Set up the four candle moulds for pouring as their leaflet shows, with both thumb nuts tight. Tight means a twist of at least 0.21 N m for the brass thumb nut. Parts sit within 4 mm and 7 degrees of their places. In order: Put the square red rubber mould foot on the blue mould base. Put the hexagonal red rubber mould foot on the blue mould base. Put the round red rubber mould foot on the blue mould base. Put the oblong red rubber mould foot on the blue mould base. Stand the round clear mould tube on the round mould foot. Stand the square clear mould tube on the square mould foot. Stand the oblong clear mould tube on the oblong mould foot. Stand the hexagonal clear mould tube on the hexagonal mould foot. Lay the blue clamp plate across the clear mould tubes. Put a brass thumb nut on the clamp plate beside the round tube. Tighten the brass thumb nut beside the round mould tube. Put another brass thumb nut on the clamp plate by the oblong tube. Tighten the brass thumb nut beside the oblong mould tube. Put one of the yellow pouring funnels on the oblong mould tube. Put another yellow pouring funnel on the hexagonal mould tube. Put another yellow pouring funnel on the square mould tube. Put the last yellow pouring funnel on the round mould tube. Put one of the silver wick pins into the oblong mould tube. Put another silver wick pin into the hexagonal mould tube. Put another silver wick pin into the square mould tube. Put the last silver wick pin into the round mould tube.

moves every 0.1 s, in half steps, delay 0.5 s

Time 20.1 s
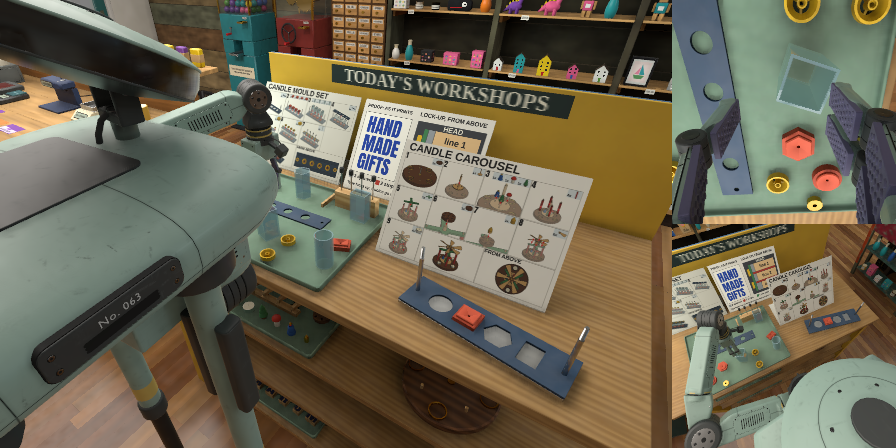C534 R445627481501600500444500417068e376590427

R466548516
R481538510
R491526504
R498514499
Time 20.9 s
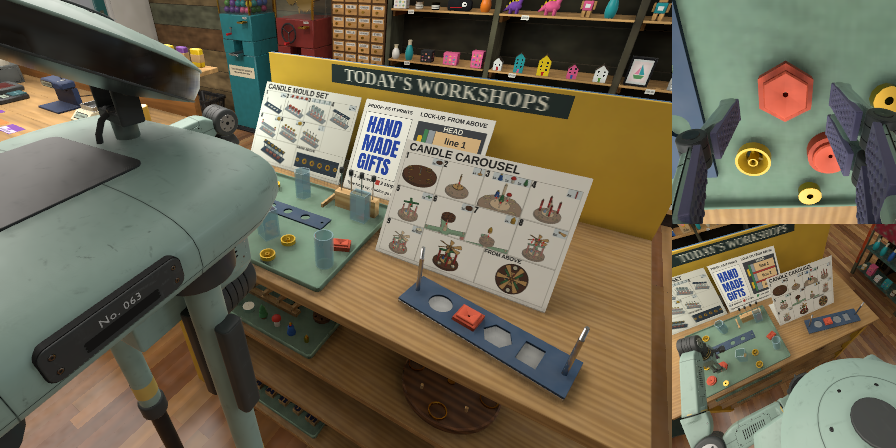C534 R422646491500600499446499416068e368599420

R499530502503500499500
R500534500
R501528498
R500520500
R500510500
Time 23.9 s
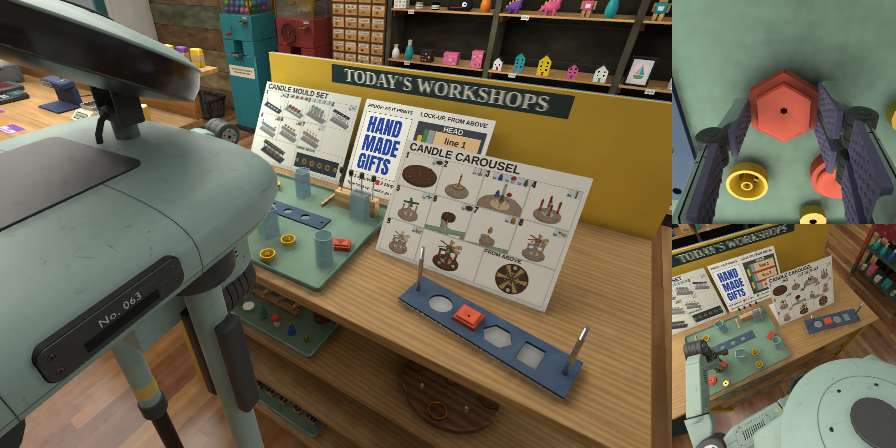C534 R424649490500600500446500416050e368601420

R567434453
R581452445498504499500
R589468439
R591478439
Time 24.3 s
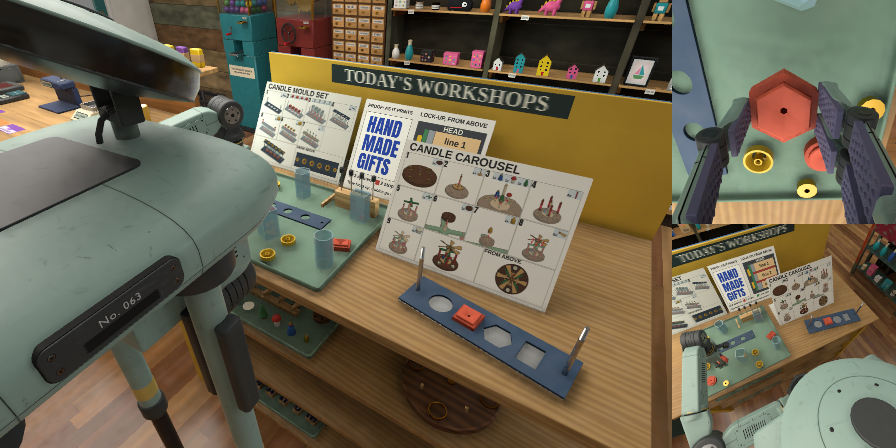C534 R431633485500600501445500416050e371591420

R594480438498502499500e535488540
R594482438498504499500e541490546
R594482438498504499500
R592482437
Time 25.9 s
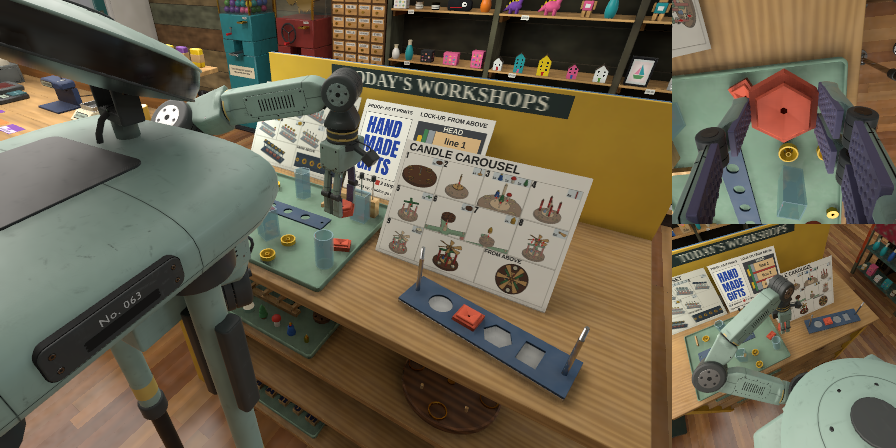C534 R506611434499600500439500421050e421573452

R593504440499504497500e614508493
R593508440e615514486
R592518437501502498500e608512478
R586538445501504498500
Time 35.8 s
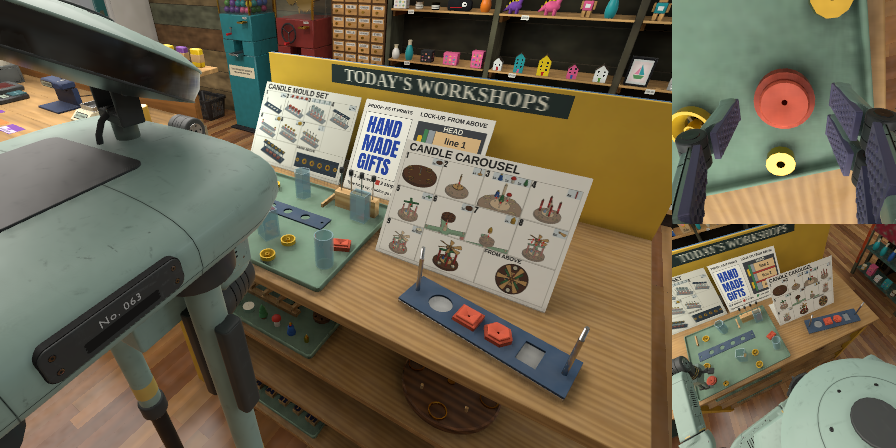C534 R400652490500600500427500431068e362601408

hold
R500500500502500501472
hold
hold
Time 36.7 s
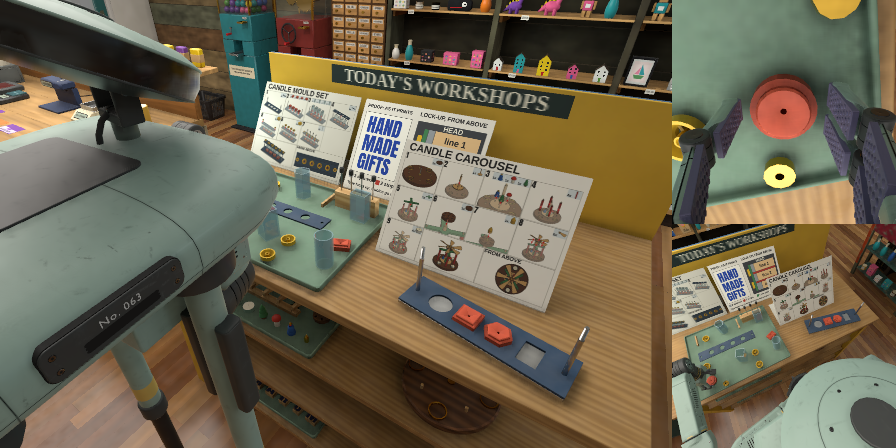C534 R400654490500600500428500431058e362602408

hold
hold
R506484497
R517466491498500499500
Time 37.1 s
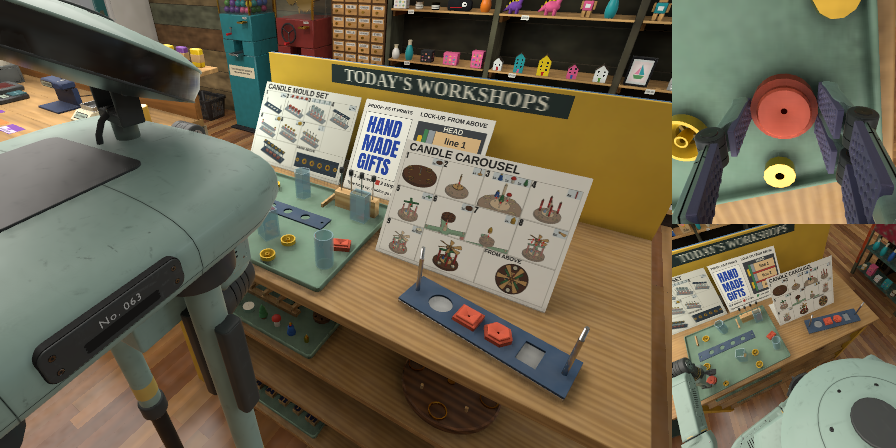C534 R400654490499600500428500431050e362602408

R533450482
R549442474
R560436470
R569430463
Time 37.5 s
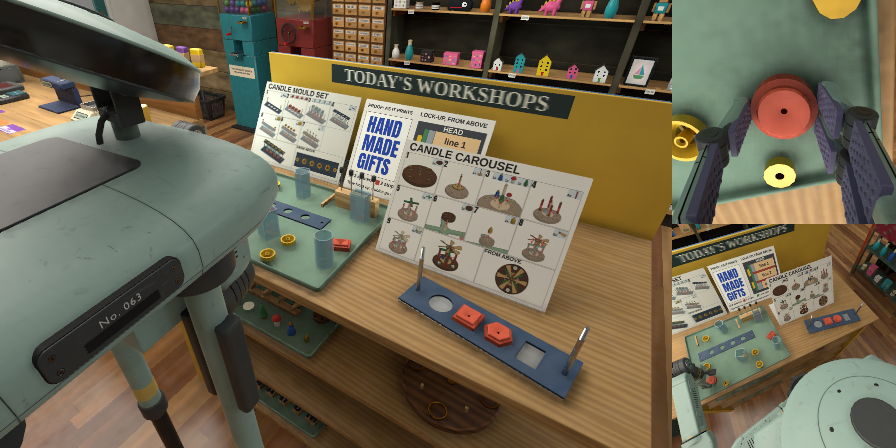C534 R400653489500600500428500431050e362601408

R573430460498498499500
R574430461
R577434460
R581442458
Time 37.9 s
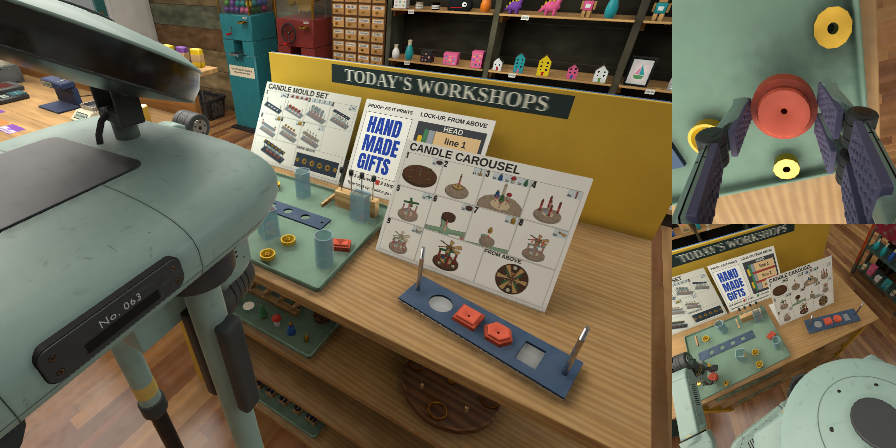C534 R408643485500600500428500431050e364594408

R587458455e520476522
R592472450501498498500e520490534
R594480450e523492540
R597480449e532500557
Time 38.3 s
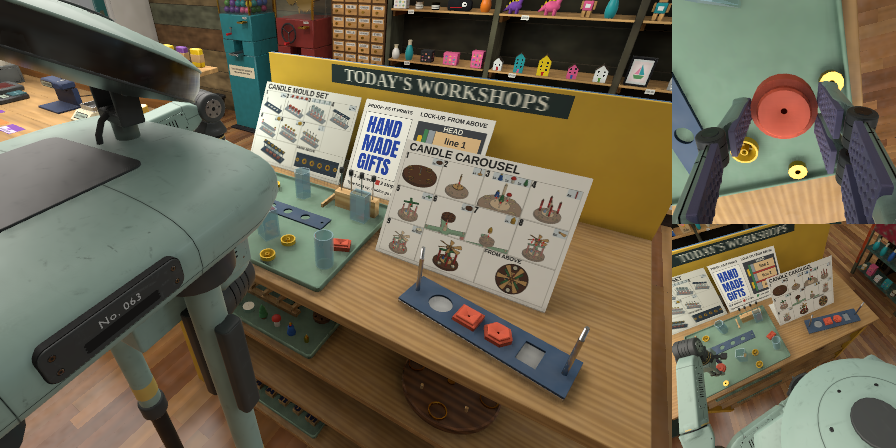C534 R423628477499600500428500430050e368585409

R596482451e538498560
R593486451498498499500e545492559
R597486449e552484559
R597486449e560490565
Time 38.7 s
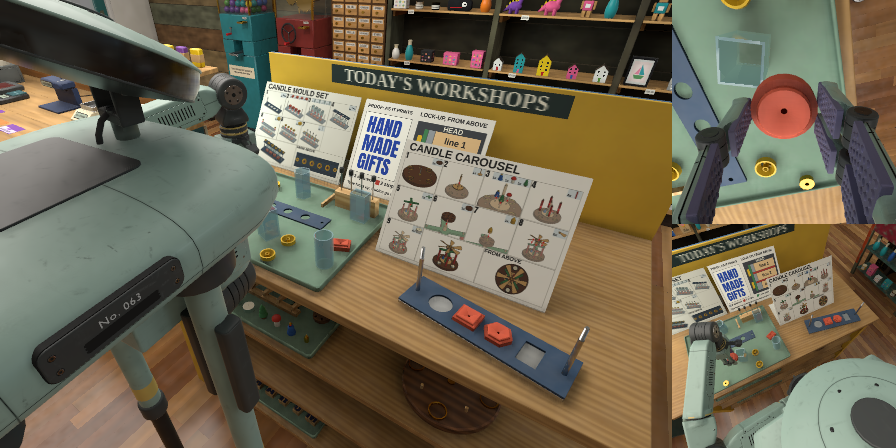C534 R444619466500600501429500430050e373581416

R597488449e567490565
R596490451
R594490450498498499500e577476550
R597492449e589488559
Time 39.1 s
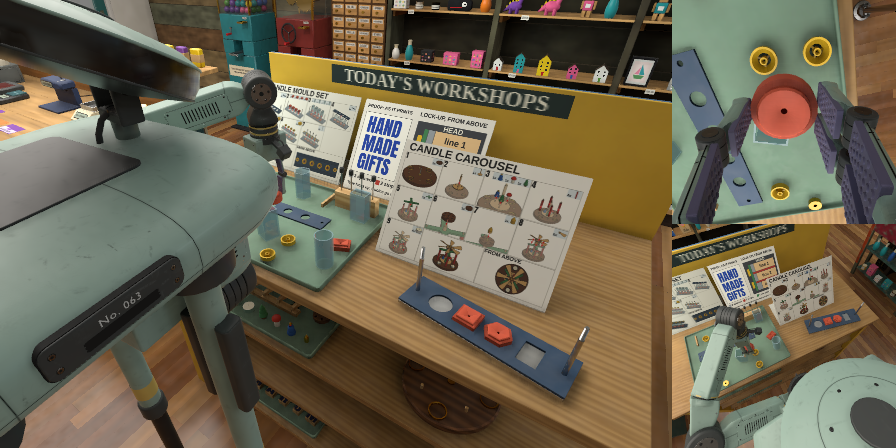C534 R462616457499600501430500429050e382579428

R596494451499498497500e597502563
R596496451e605508558
R596496451e609502547
R596498451e614502538
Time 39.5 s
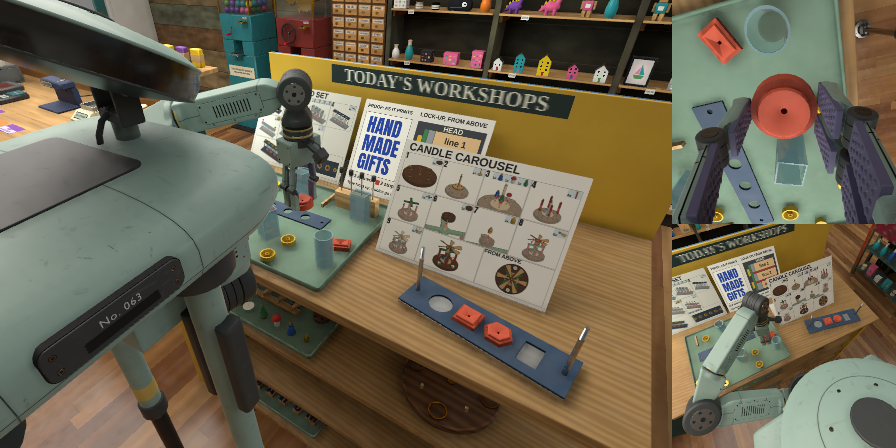C534 R482614446499600501430500429050e398574440

R597498449e615500528
R598500447499498497500e622506520
R597502449e622508511
R597504449e616504501
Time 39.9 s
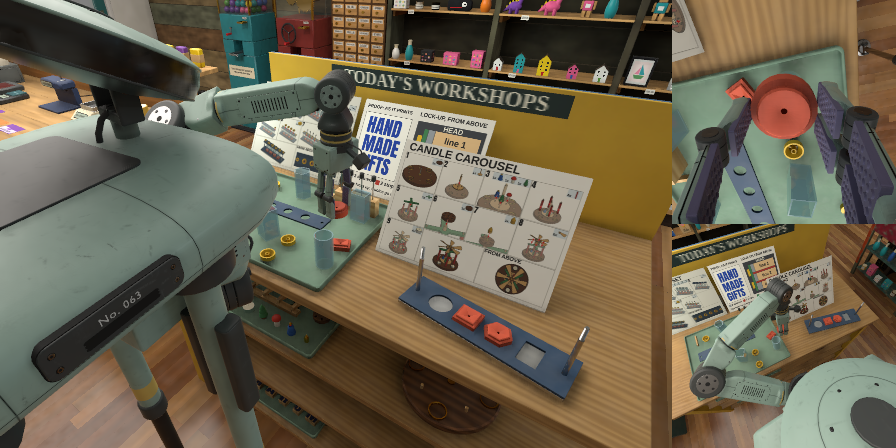C534 R503613435500600500431500428050e420574452

R596508451501498498500e617514496
R593514451e612516489
R589530456
R577548460
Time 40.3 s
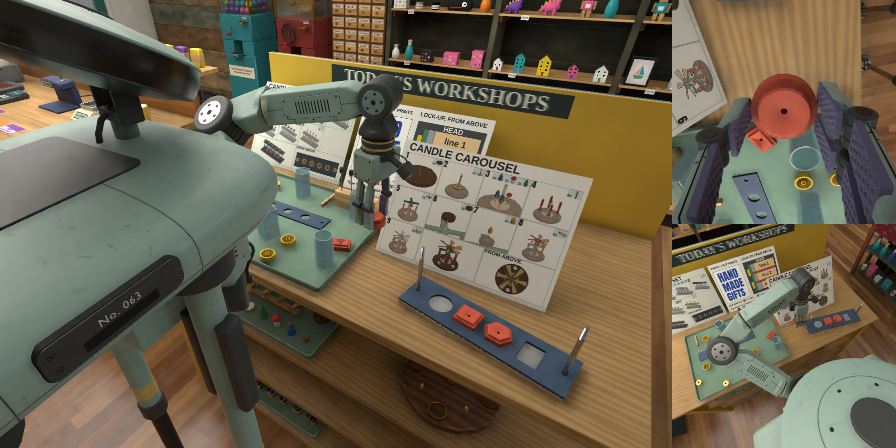C534 R524612424500600500431500427050e446575456

R551574474
R530596487
R517602494
R512594495498500499500
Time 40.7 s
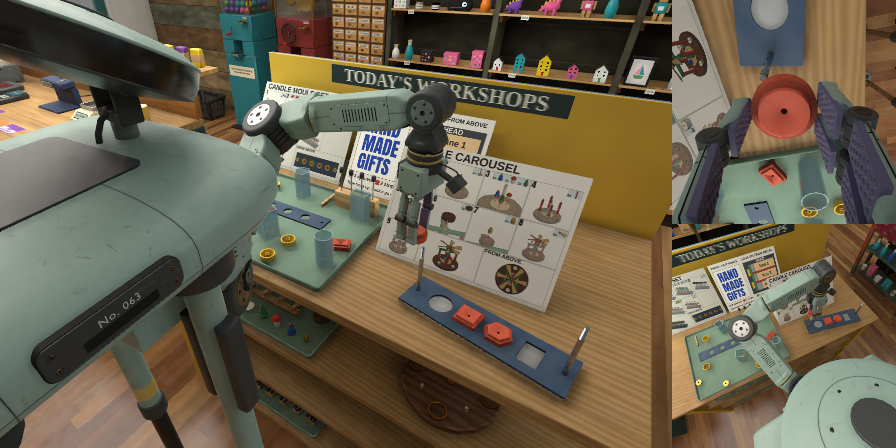C534 R544615413499600500432500426050e470577454

R509578496
R505562498
R503544499
R500528500
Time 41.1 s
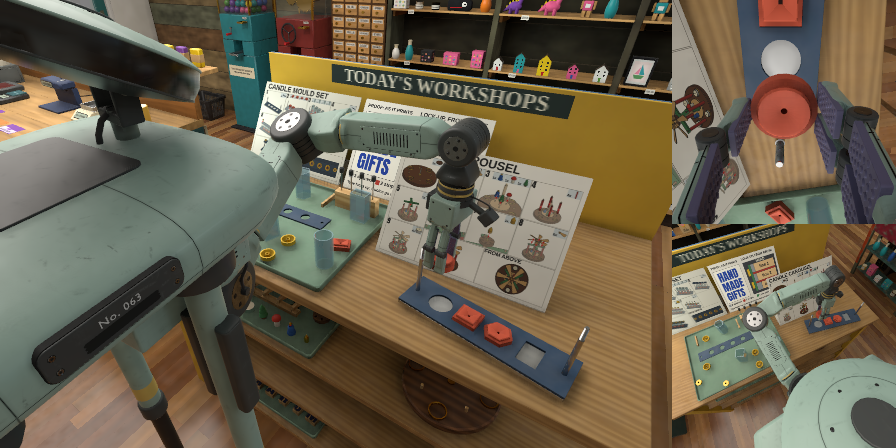C534 R554631408500600501432500426050e478583454

R500514500
hold
hold
hold
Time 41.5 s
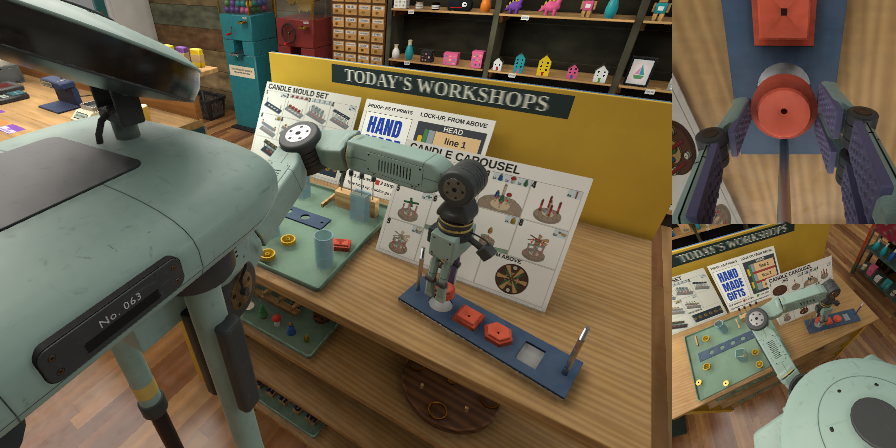C534 R556647407500600500432500426050e480589456

R500500500
R500504500
R500508500
R500510500
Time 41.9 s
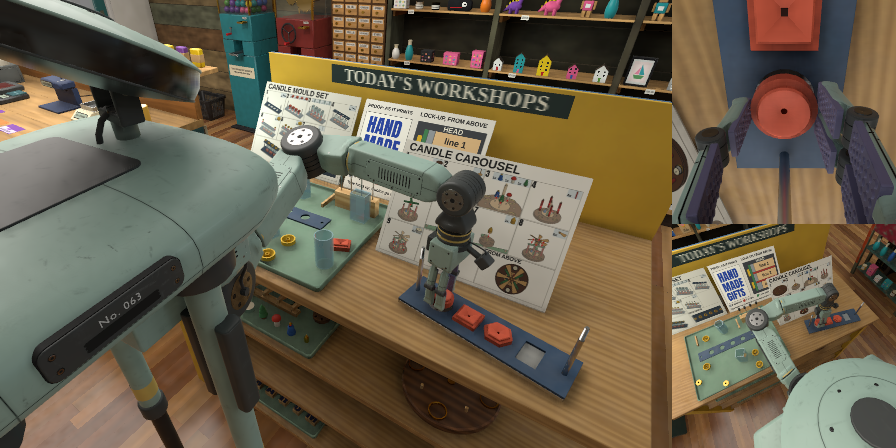C534 R556650407500600500432500426050e480590456

R500510500
R500510500
R500510500
R500508500
R500506500
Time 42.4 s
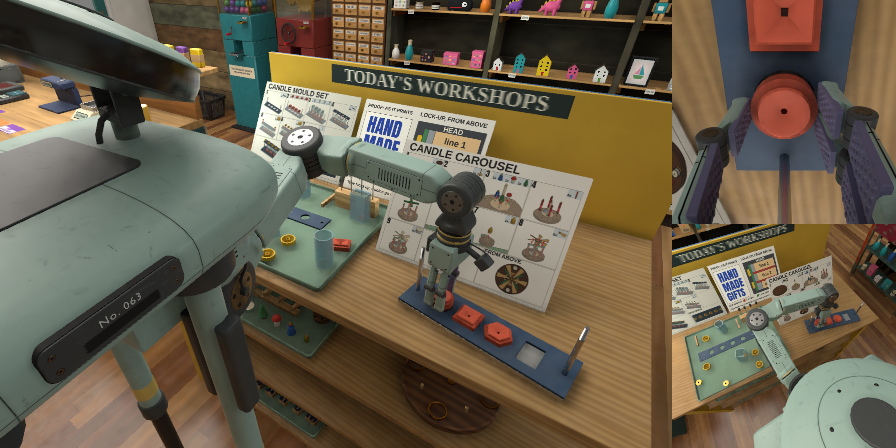C534 R556652407500600500432500426050e480591456

R500504500
R500500500
hold
hold
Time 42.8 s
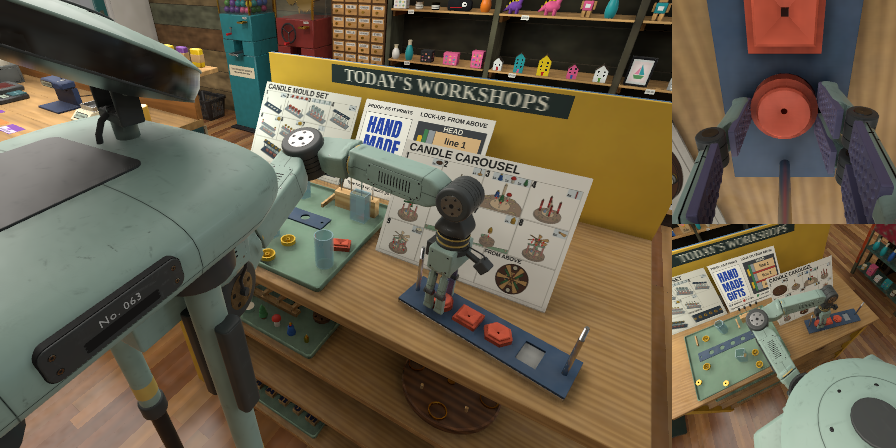C534 R556653407500600500432500426050e480592456

hold
hold
hold
R500498500500500500518
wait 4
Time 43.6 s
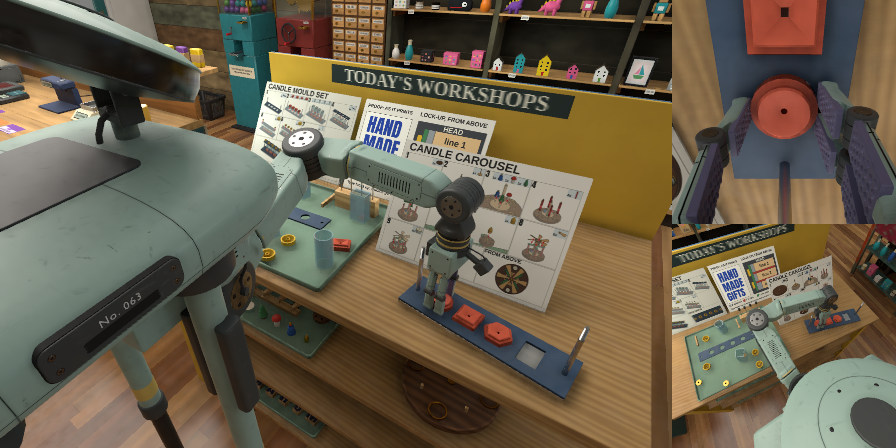C534 R556653407500600500432500426050e480592456

hold
hold
hold
R500482500
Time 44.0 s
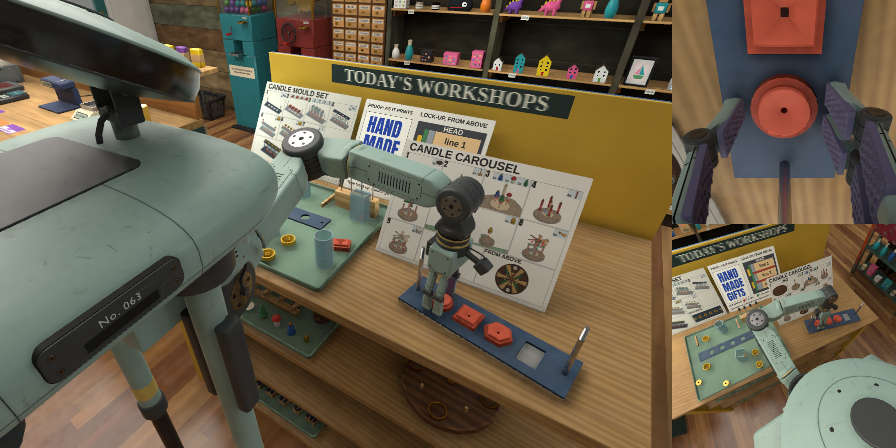C534 R556653407500600500432500426068e480592456

R499460502
R491434509500498500500
R481424517500494500500
R463424537500488500500
R445436554502482501500
R428450568502478501500
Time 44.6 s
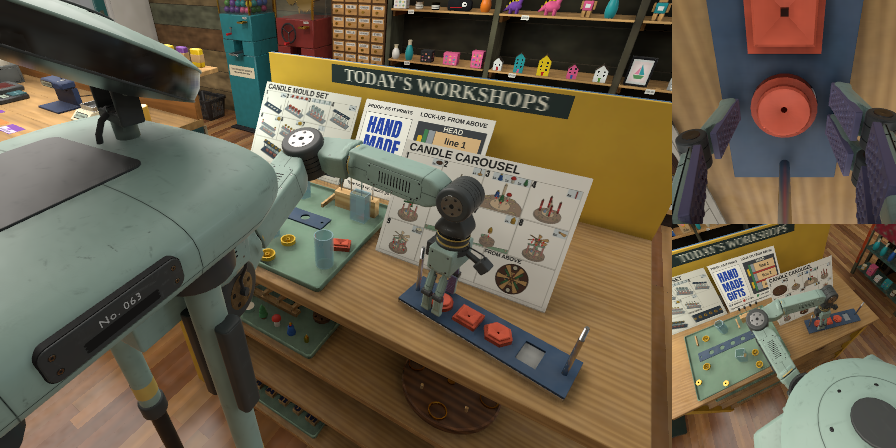C534 R556651407500600500432500426068e480590456

R422466571499476502500
R420476574499474502500
R419480576499474502500
R417484580499474502500
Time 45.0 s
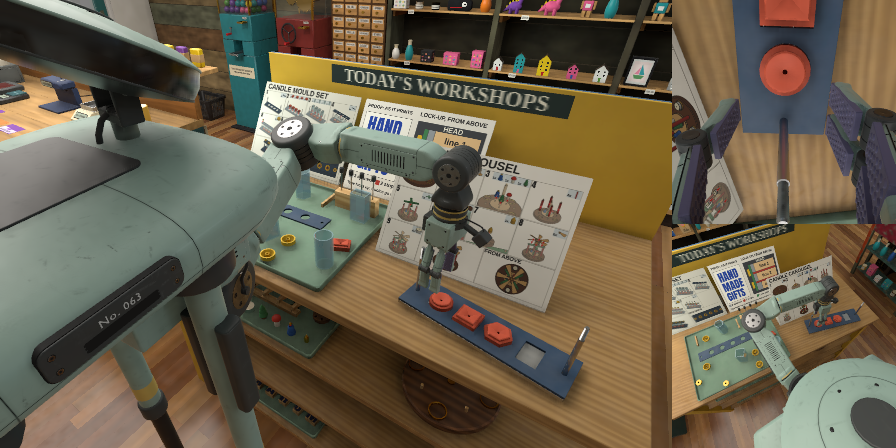C534 R550635412501600500437500422068e469583457

R418490578501474503500
R418496578502474501500
R419498576502474501500
R422502574499476502500
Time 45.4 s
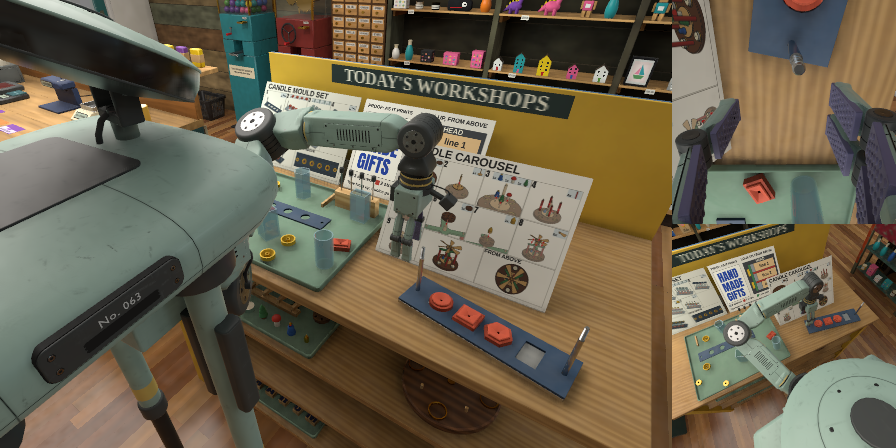C534 R534628428501600500452500412068e447582460

R431506567499478502500
R442514555501482503500
R453520543502486501500
R473522524502492501500
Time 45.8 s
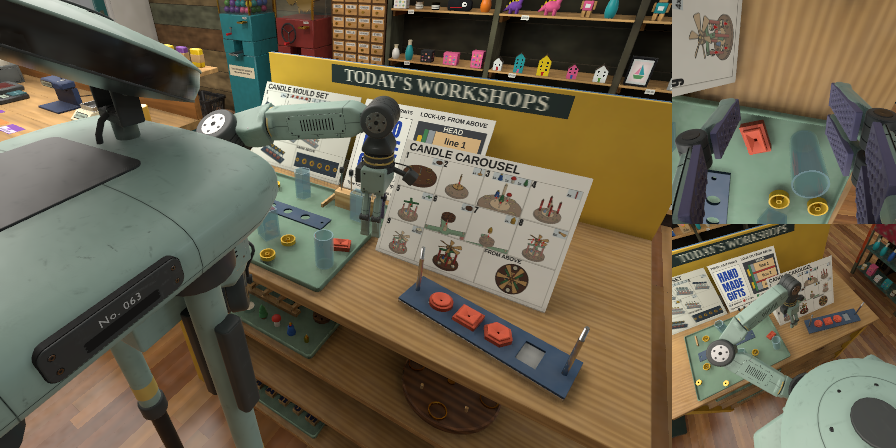C534 R516626444501600500470500405068e426584459

R487522511
hold
R499504502500500500500
hold
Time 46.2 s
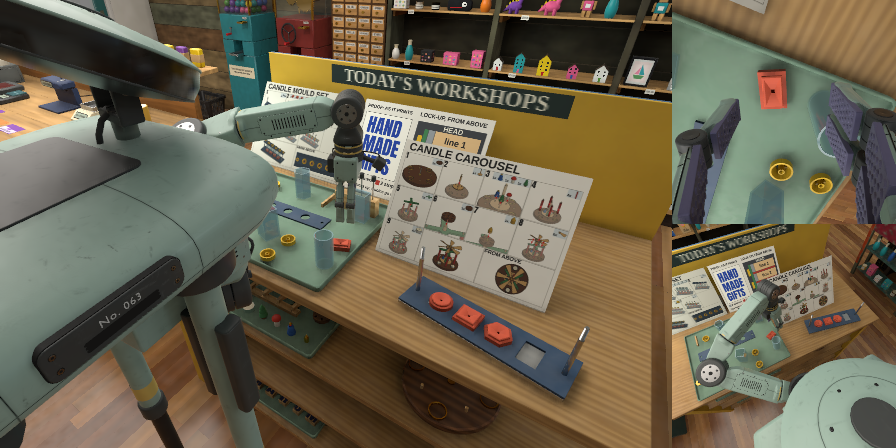C534 R502628457500600500484500401068e413588456

hold
R502500501500500500474
hold
R500500500
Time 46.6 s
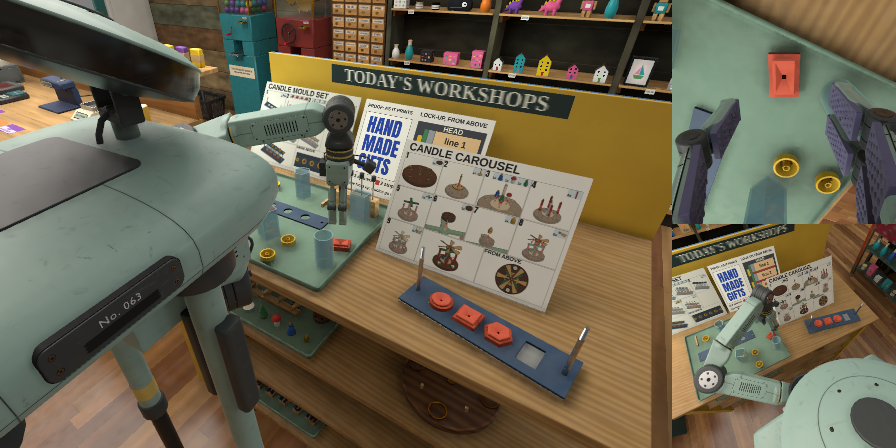C534 R499631460500600500487500401068e411589456

hold
hold
hold
hold
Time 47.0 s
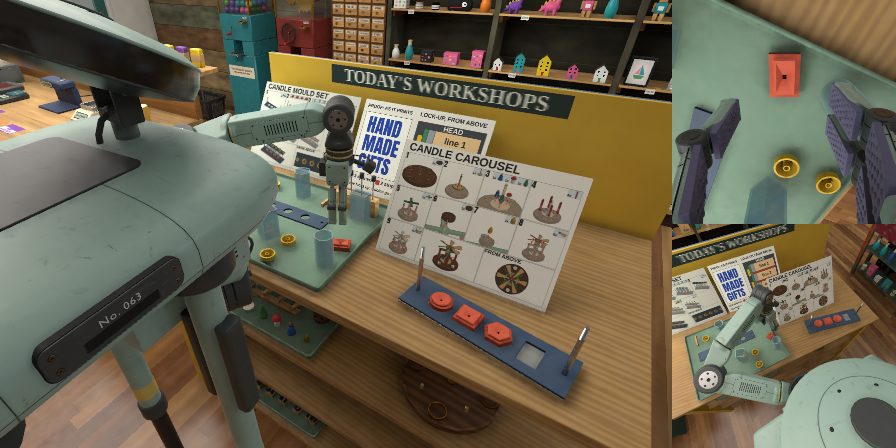C534 R499631460500600500487500401064e411589456

hold
R500514500
R500528500
R501544498
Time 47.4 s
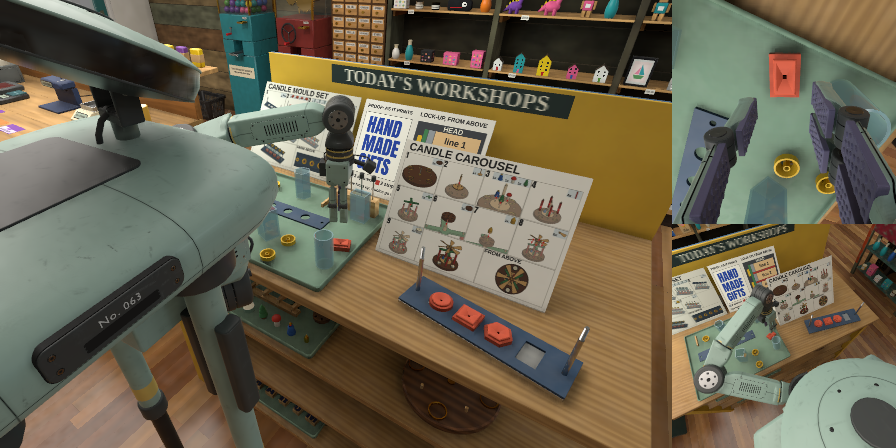C534 R499631460500600500487500401042e411589456

R501554498
R500558500
R500556500
R500550500
R500544500
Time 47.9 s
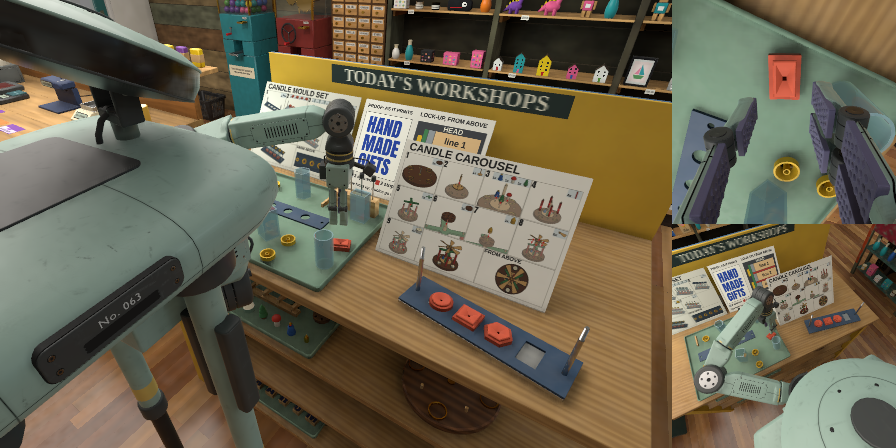C534 R499635460500600500487500401042e411592456

R500532500
R500524500
R500514500
R500508500
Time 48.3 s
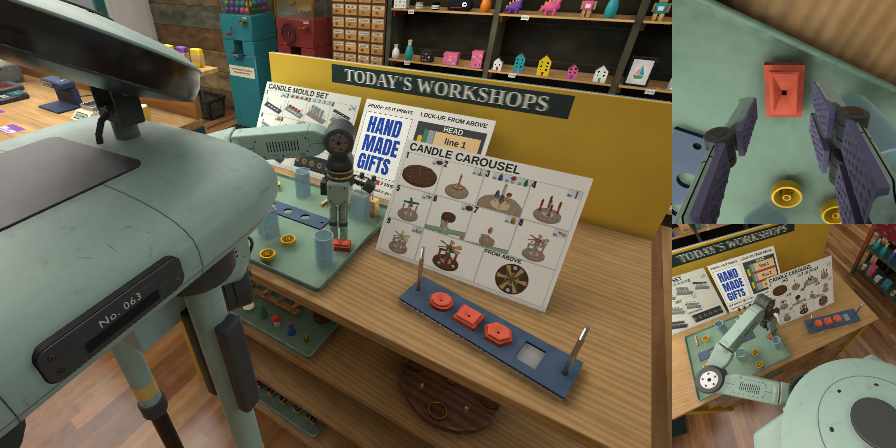C534 R499647460500600500487500401042e410597457

R500504500
hold
hold
hold
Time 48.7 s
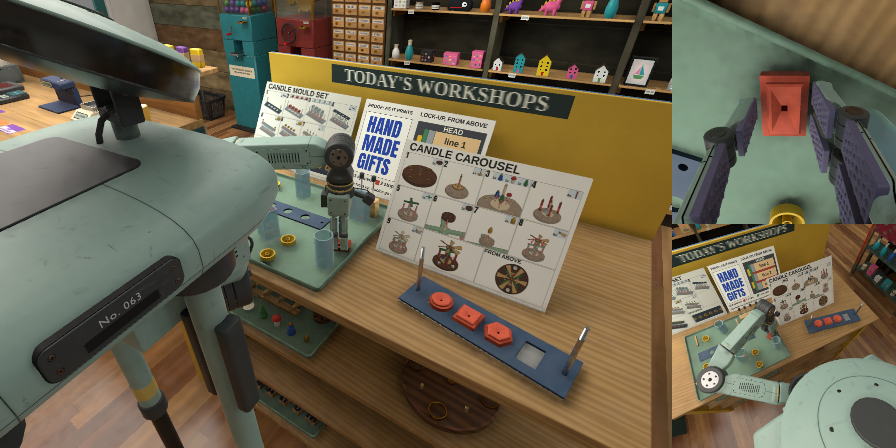C534 R499654460500600500487500401042e409599458

R500500500500498500485
hold
R500500500500500500500
hold
hold
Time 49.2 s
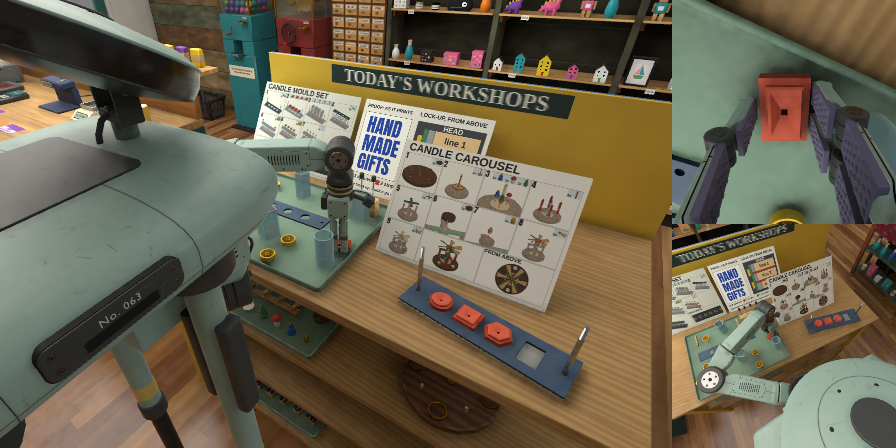C534 R499654460500600500487500401042e409600458

hold
hold
hold
hold
